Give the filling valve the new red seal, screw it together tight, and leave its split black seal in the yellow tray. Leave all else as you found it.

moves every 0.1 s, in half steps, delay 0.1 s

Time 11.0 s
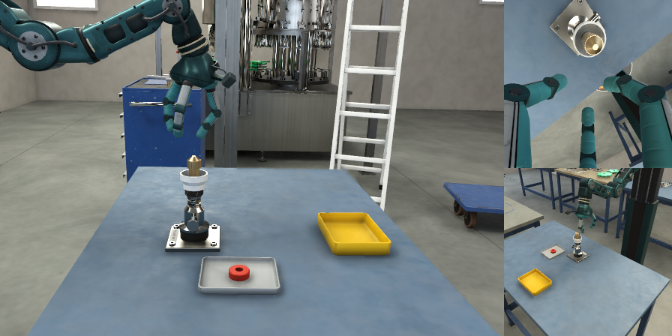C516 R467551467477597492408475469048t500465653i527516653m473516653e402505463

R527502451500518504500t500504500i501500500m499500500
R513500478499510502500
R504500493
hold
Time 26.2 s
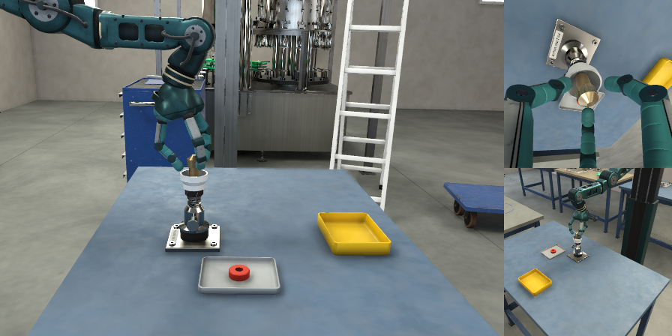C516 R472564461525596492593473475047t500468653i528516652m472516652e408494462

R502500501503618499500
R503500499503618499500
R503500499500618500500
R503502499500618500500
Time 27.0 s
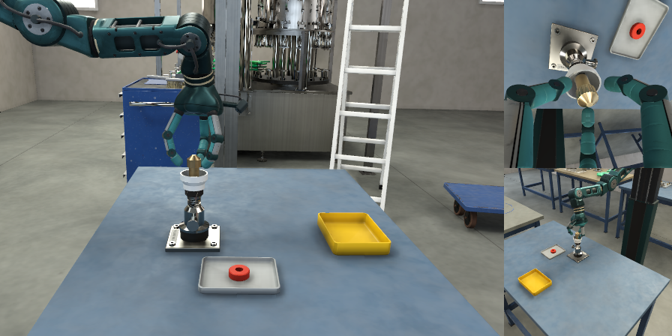C516 R472564461489596476461473412047t500468653i528516652m472516652e405501461

R504500498501614498500
R503500499500600500500
R501500498500580500500
R500500500500548500500
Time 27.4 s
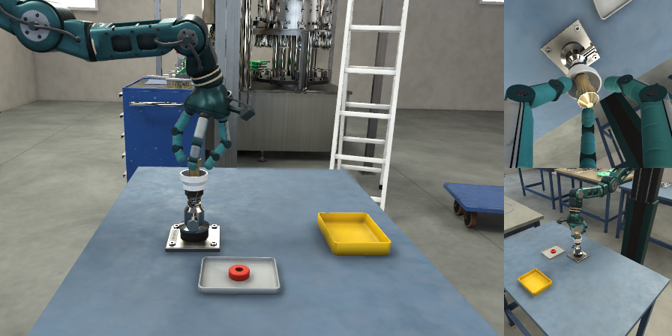C516 R472564461476597490410474465047t500468653i528516652m472516652e404502461

hold
hold
hold
R500498500501496498500t500506500i495497500m505497500
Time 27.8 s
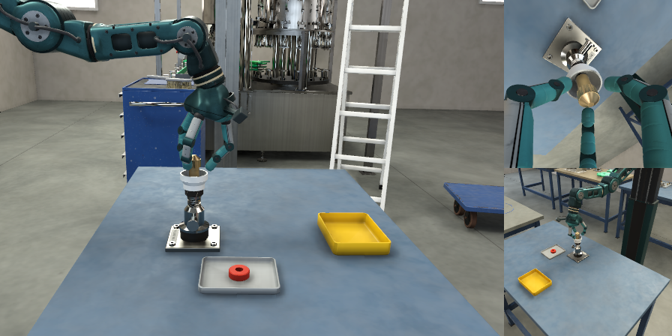C516 R472564461475597494406474478047t500468653i528516652m472516652e404502461

R502498501t500512500i490494500m510495500
R500500500500494500500t500512500i490494500m510494500
R500500500500494500500t500505498i494497498m506496498
R500500500500492500500t500519490i476486486m524486486
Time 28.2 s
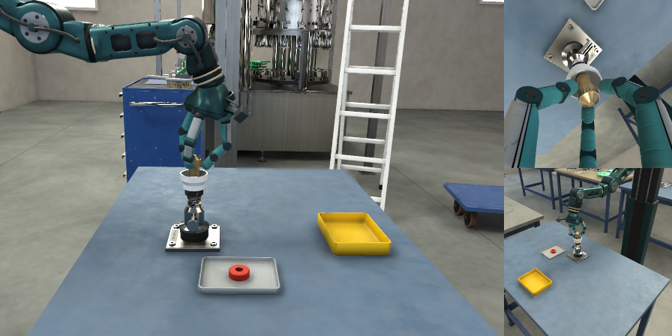C516 R472564461475597493407474474027t500479653i519511653m481511653e404503461

R500500500500486500500t500533479i462478469m538478468
R499498502500464500500t500531481i464479471m537479470
R499496502500436500500t500529482
R496496502499410502500
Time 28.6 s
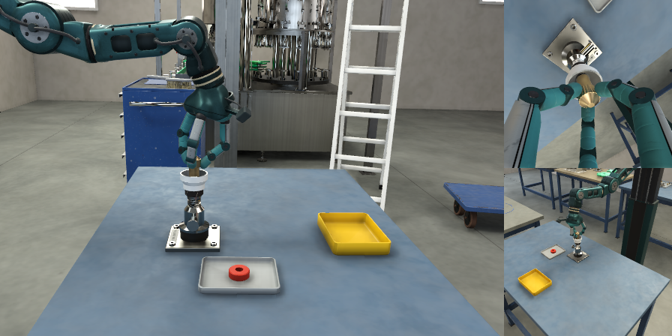C516 R472564461477597488414475457020t500482651i516509650m483510651e404503461

R496496502497392501500
R496496502498384499500t500531480i463479469m538478468
R496496500500382500500t500532479i462478466m540477465
R497496498499382502500t500536474i458476459m543475458
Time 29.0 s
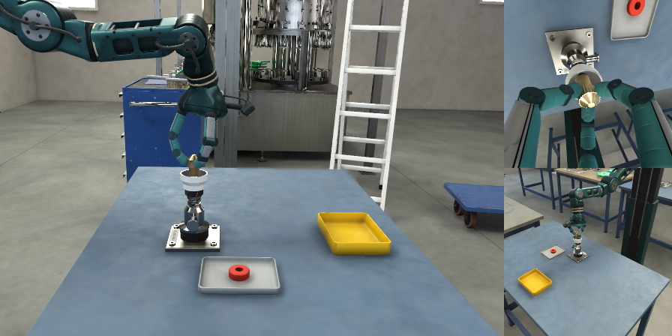C516 R472564461493597475469474409020t500482650i516509651m483510651e405501461

R497496498499382502500t500539470i456474452m545474451
R498496496497382501500i456475453m545474452
R499496495497382501500
R499496495497382501500t500538471
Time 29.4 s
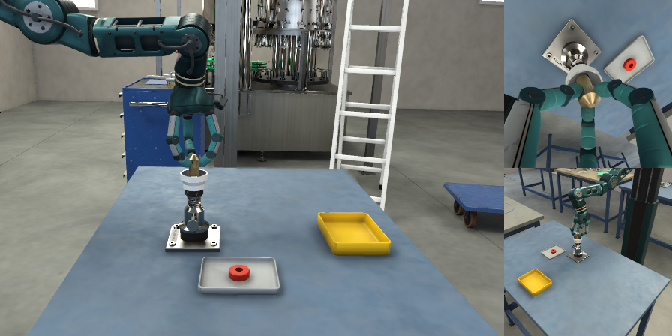C516 R471564461514597478549474417020t500483650i516509650m483510651e407497461

R501496494497382501500
R501496494497382501500
R503496495497382498500
R504496493497382498500
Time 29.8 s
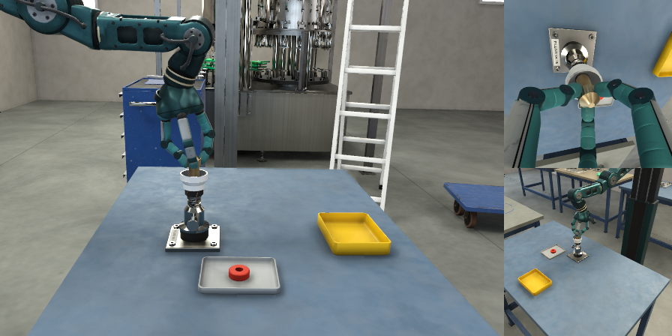C516 R471564461525597496595474483020t500483650i516509650m483510651e408494461

R506496494497382498500
R507496495497382498500
R506496497497382498500
R508494498499382497500
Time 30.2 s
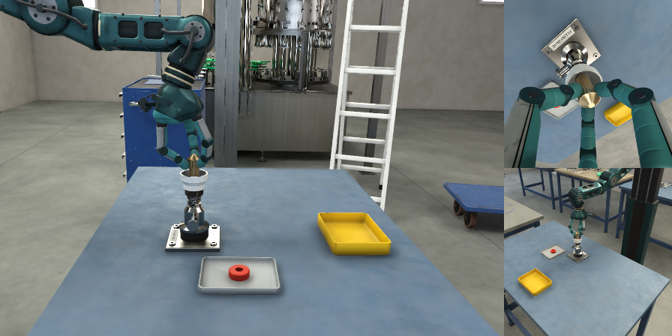C516 R471564461520597517575474561020t500483650i516509650m483510651e407495462

R508496498499382497500
R509496501499382497500
R508494502498382496500
R508494502499382497500
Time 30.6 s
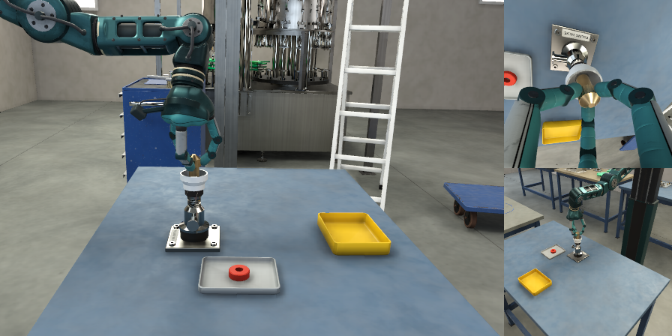C516 R471564460500597526503474597020t500483650i516509650m483510651e406499462

R507496504501382498500
R504494505501382498500
R504494505501384498500
R504496505501398498500
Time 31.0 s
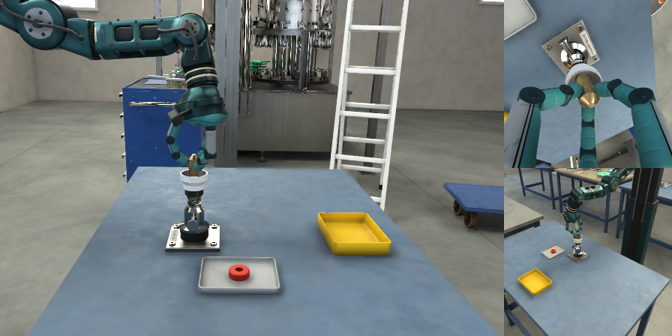C516 R472564460481597517429474565020t500483650i516509650m483510651e404502462

R502494504501420498500
R501494503501454498500
hold
hold
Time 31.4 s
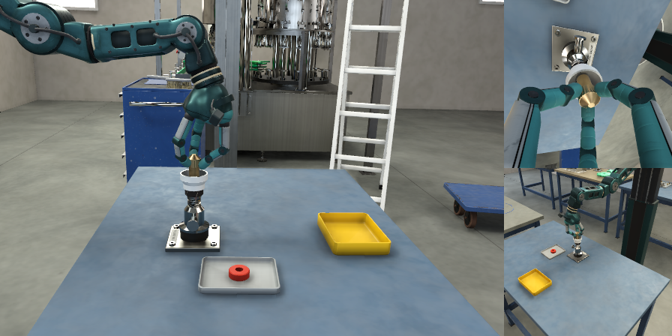C516 R472564461476597506406475524020t500483650i516509650m483510651e403503462

hold
Rt500521489i472484481m528484481
R502496501500506500500t500501500i499500500m501500500
R500496500500510500500t500499500i501500500m499500500
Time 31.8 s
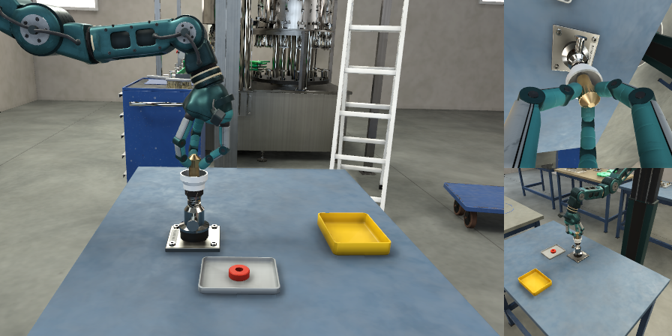C516 R472564460476597506406475525021t500482651i517510651m483510652e403503462

R500496500502518501500t500499499
R498500499501540503500t500499499i500500499m499500499
R497500498501566503500t500498499i501500499m499501499
R497500498500590500500t500489501i508504500m492505500
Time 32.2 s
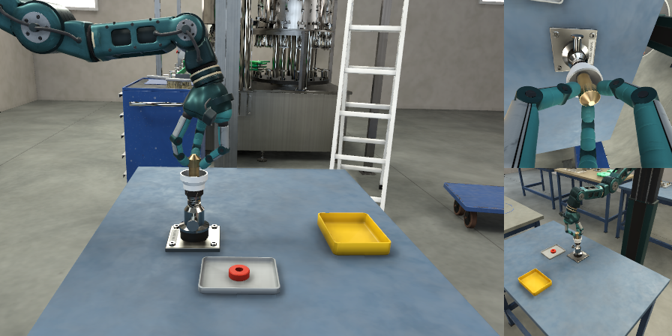C516 R472563461478597514417474550027t500479650i519511651m481511651e404502462

R497500498500608500500t500487502i510506501m491505501
R496500500500616500500t500491502i508505501m493504501
R496500500500618500500i503502501m497502501
R496502500500618500500
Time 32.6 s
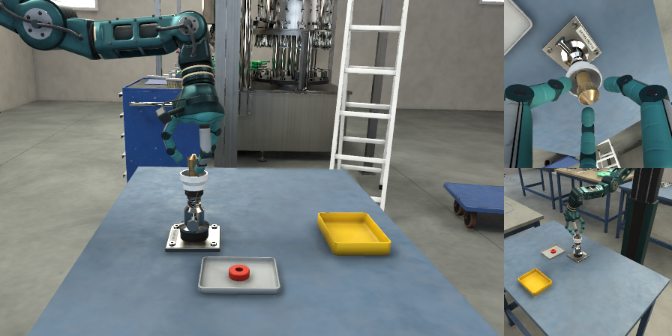C516 R472563461495597525480474595047t500468652i528516652m473516652e405501463

R498500499502618501500
R497500501502618501500
R497500501500618500500
R496500502500616500500
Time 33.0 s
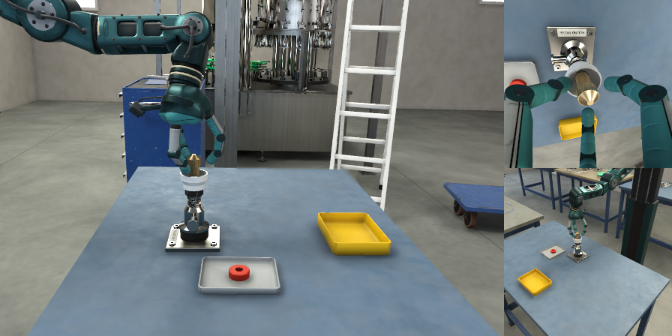C516 R472564461517596520559474576048t500468652i528516652m472516652e407496462

R496498502502618501500
R499498502502618501500
R501498503500618500500
R499500502500618500500
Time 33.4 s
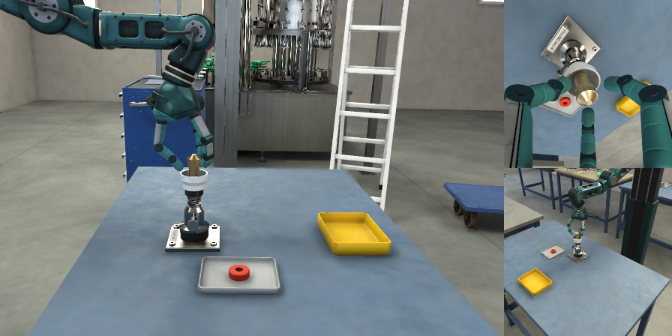C516 R472563461526596501596474505048t500468652i528516652m472516652e408493462

R499500502501618498500
R502500501503618499500
R502500501502618501500
R503500499502618501500
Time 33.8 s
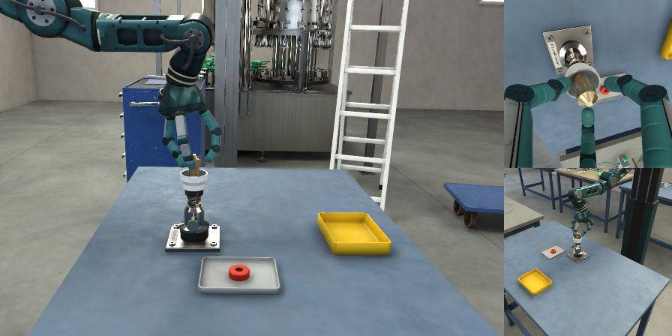C516 R472563461518596481567474430048t500468652i528516652m472516652e407495461

R503500499501618498500
R503500499501618498500
R502500501500618500500
R503500499500618500500
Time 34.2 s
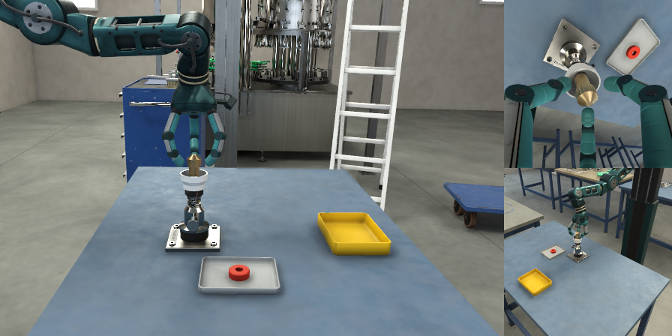C516 R472563461498596474490473404048t500468652i528516652m472516652e406499461

R503500499501616498500
R504500498501616498500
R504500498501616498500
R501500498501602498500
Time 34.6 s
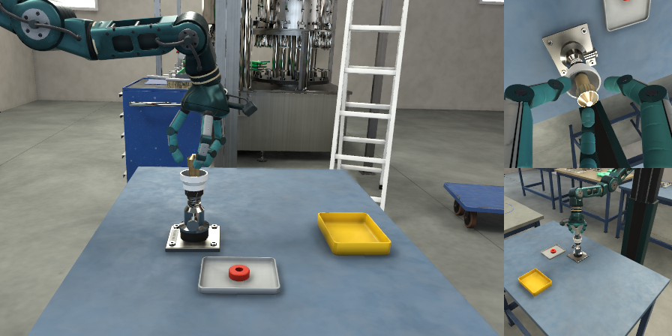C516 R472563461479597484421474444048t500468652i528516652m472516652e404502461

R500500500501580498500
R500500500500546500500
hold
R500500500500502500500
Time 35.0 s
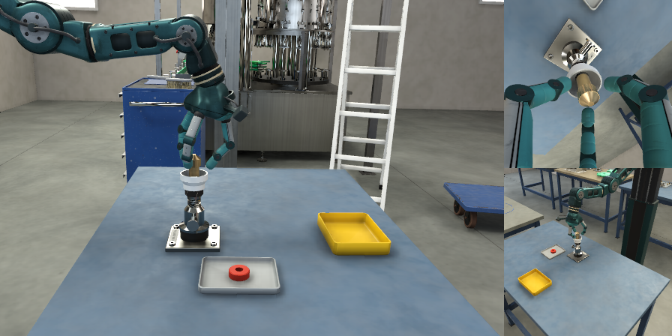C516 R472563461475597494406474478048t500468652i528516652m472516652e404502461

hold
Rt500502500i498499500m502499500
R499500502500498500500t500508500i493496500m507496500
R499502502499496502500t500512500i490494500m510494500
R499502502499494502500t500511500i490494500m510494500
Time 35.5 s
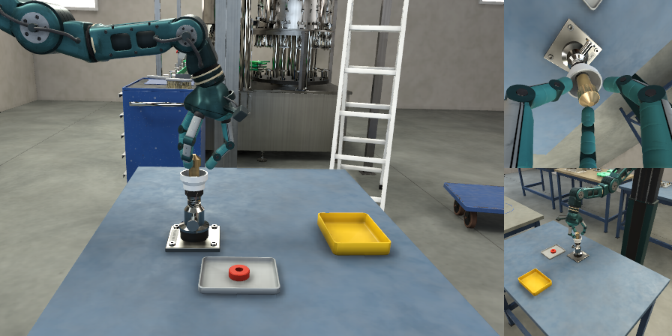C516 R472563461475597494406475477039t500473652i524514653m476514653e404502461

R500500500500494500500t500511495i485491493m515492493
R500500500500492500500t500501500i498499500m501499500
R500498500500486500500t500513494i483490491m517490491
R500498500500464500500t500529484i466480474m534480474
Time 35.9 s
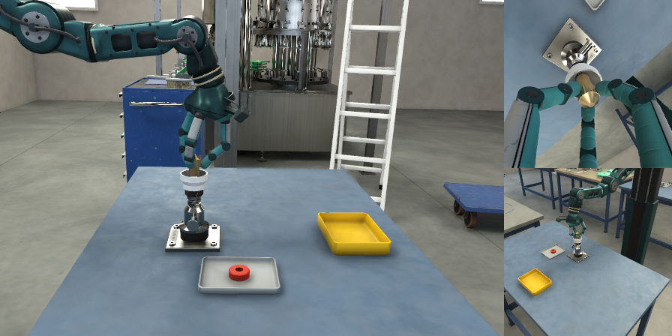C516 R472564461475597492408474472024t500479652i518510652m482510652e404502461

R499498502500436500500t500541469i454473450m546473450
R497498501500410500500i455474451m546474451
R496498502502392501500t500537473i456475455m544475455
R496496500500384500500t500536474i457475456m543475456
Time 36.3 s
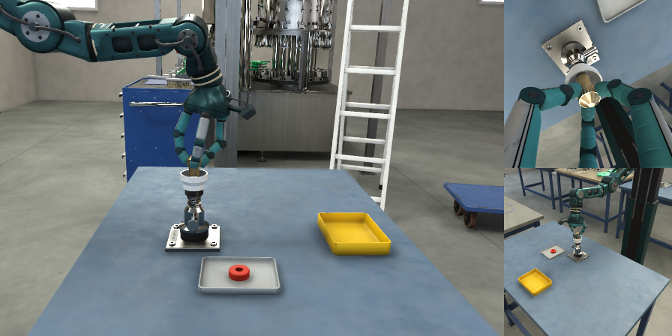C516 R472564461483597481434474430020t500482651i516509651m484509651e404502461

R496496500500384500500
R497496498499384502500
R497494498499384502500
R498492496500382500500
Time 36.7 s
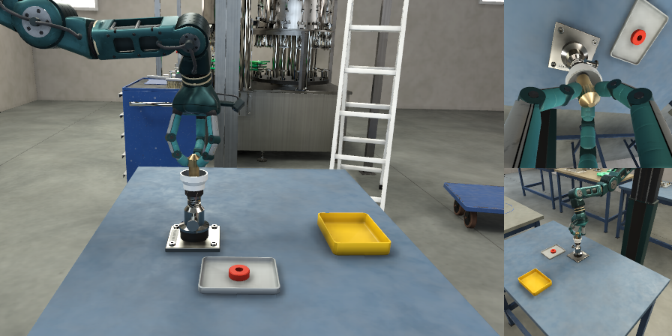C516 R472564461503597474509474404020t500482651i516509651m484509651e406498460

R498490496500386500500
R498490496497400501500
R499494497497420501500
R500496496497454501500
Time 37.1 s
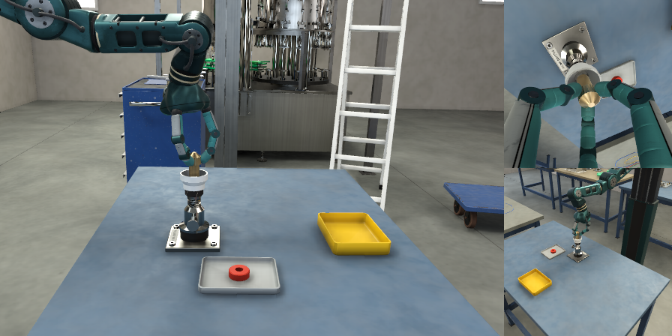C516 R471563461520597484574474437020t500482651i516509651m484509651e407495461

hold
R501498498498498499500
hold
hold
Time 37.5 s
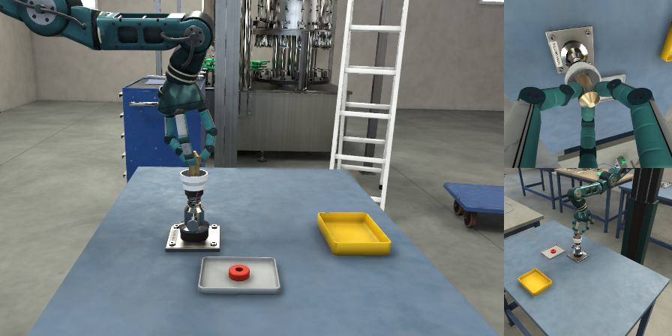C516 R471563461522597486581474448020t500482651i516509651m484509651e407495461

R503492499498514499500
R503486499498530496500
R505478499498552496500
R505472499499570497500
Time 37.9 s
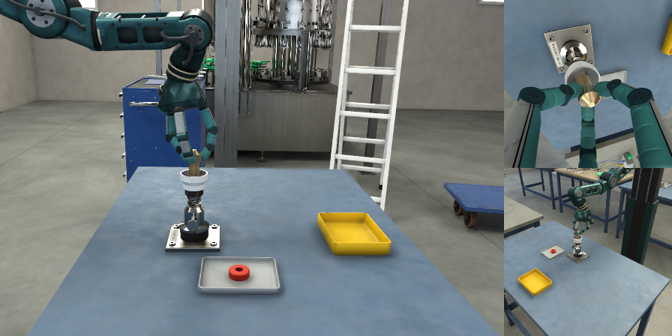C516 R471561461520596482573473437020t500482651i516509651m484509651e406497461

R505468499503576499500
R502474497504570500500
R496480491504554500500
R488488481504536498500
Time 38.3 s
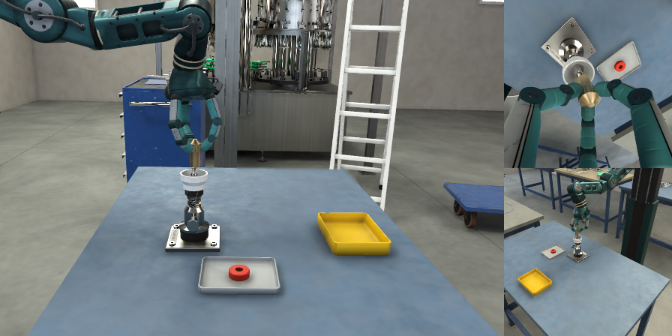C516 R472555460509597476532474409020t500482651i516509651m484509651e406498460

R476500463502522492500
R463510444502514489500
R453528430502510492500
R450546424502508497500
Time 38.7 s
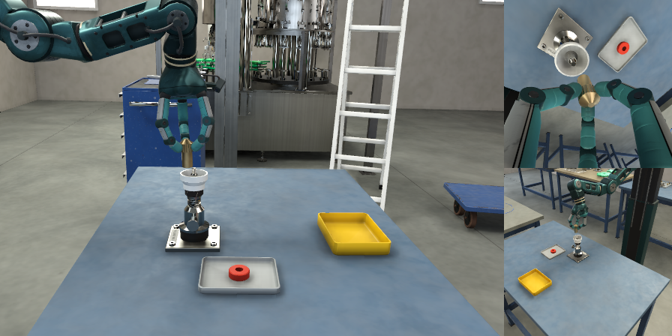C516 R466556451511597476516475405020t500482651i516509651m484509651e397511454

R451564422500506504500
R455574427499506509500i456475455m544475456
R460582435499506509500
R465588445500506507500
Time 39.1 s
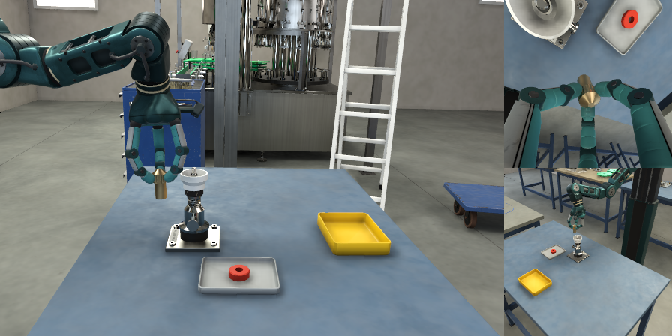C516 R456570435507597477512476404020t500482651i516509651m484509651e390519447

R477590464500506504500
R487592479500506504500
R497578494499504502500
R500560500500504500500
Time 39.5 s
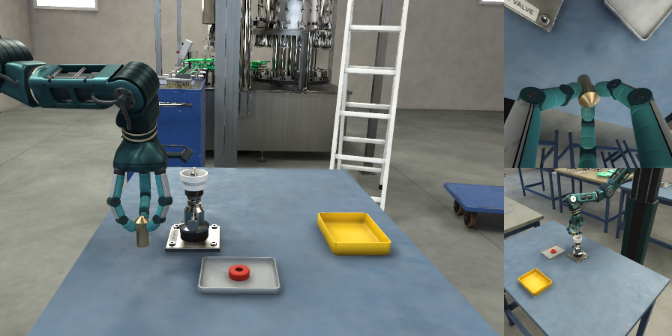C516 R451589428501597477509477403020t500482651i516509651m484509651e390517444

R502540501
R500526500
hold
R500502500
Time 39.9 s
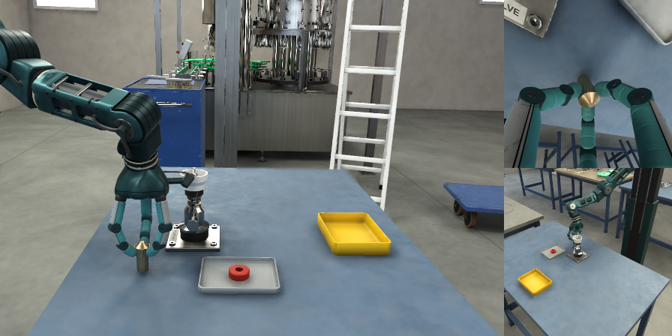C516 R452598428501597477507477403020t500482651i516509651m484509651e393514443

hold
hold
Rt500528482i464479469m536479470
R500498500t500510496i485492493m514492493
Rt500499500i500500501m500500501
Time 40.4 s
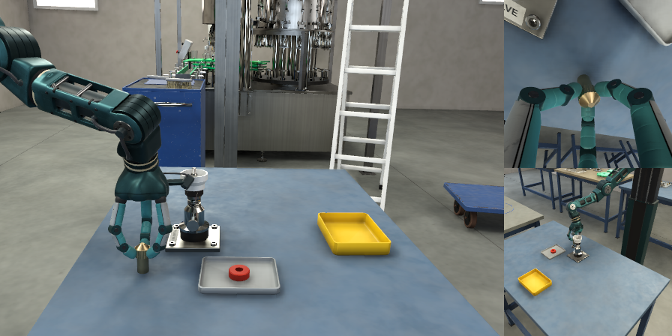C516 R452598428502597477507477403020t500482651i516509652m484509651e393514443

R498494499t500499500i501500500m499500500
R499480502t500499499i501501499m499500499
R502464501498500499500t500499499i501501499m499500499
R503440506499498495500t500495500i505503499m495503499
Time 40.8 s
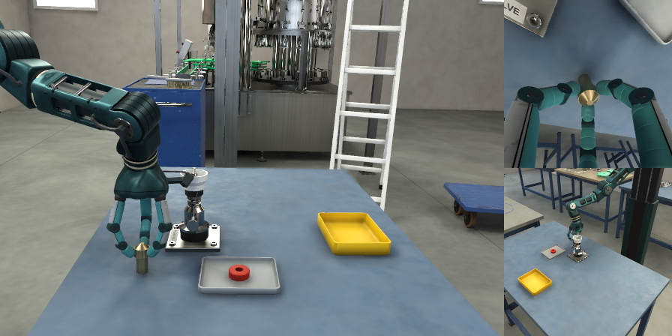C516 R452595428502597477507477403025t500479651i518511652m481511652e391517443

R505422512498494487500t500487501i511506500m489506500
R513416526498490476500t500482502i515508501m486508501
R522414538496484463500t500481501i516509501m484509501
R527414548496480456500t500487501i513507501m487507501
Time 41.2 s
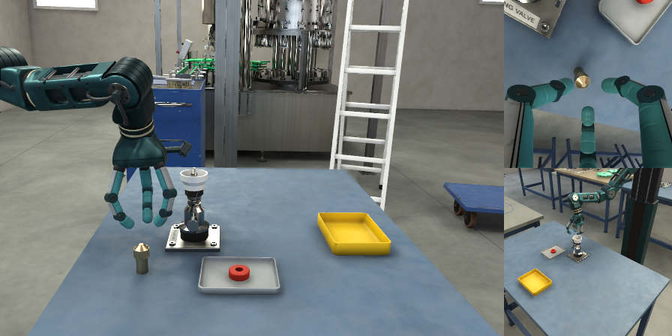C516 R454579432516596476509474404053t500464652i530517652m470517652e382526448

R534414557495480449500t500493500
R542424566495478446500t500497500i504502500
R548438577495478446500
R549454578496480451500
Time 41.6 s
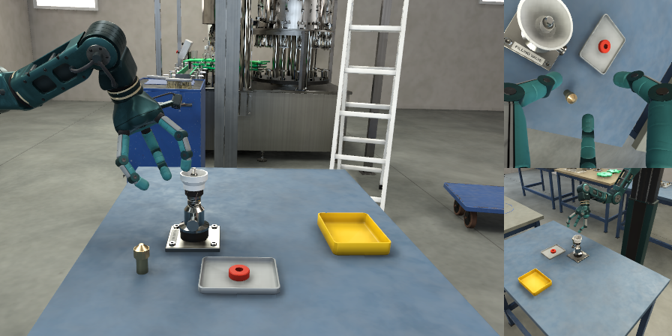C516 R463561445553582478513467407075t500454653i540523653m460523653e374533454

R550470573496482456500
R539494556497486466500
R524516537497490477500
R512538519500494488500
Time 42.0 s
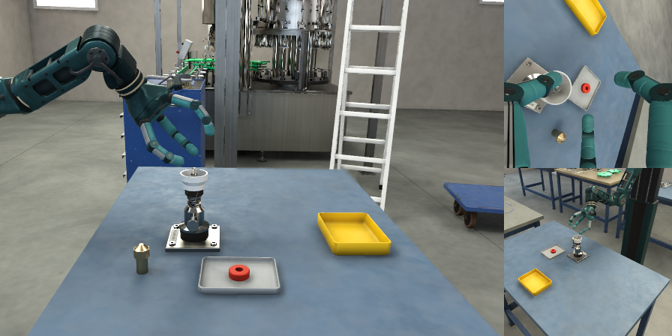C516 R473556458576563484513460409075t500454653i540523653m460523653e369536458

R505550507
R500548500
R498536499
R498520499
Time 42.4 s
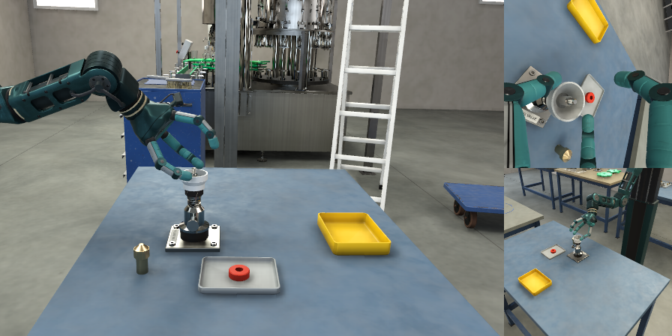C516 R474565460578560485513460409075t500454653i540523653m460523653e367538459

hold
R500500500
hold
Rt500506500m505497500
Rt500509500m507496500
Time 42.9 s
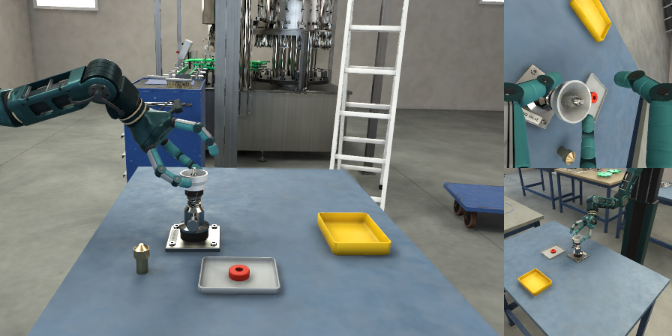C516 R474567460578560485513460409074t500455653i540523653m461523653e366538459

Rt500508500
R500500500m504497500
Rt500506500m503498500
Rt500507499m505497499
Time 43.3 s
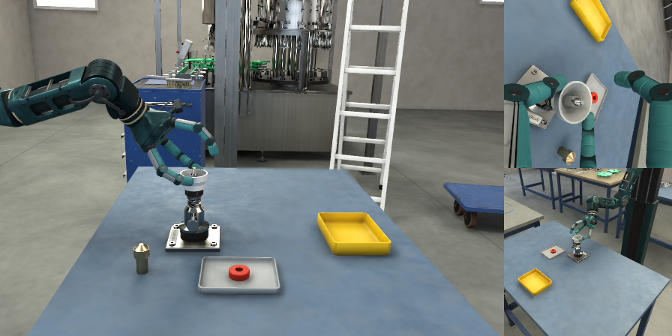C516 R474567460578560485514460409066t500461653i540523653m466520653e366538459

Rt500509498m507496498
R501500498t500510497m508495498
hold
Rt500510497
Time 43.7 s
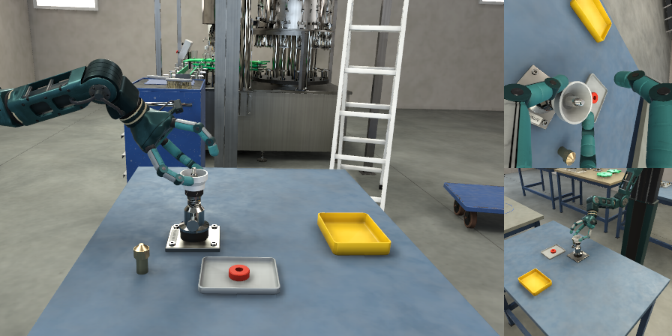C516 R474567460578560485514460409065t500463653i540523653m466520653e366538459

hold
hold
R501482498
R501460498
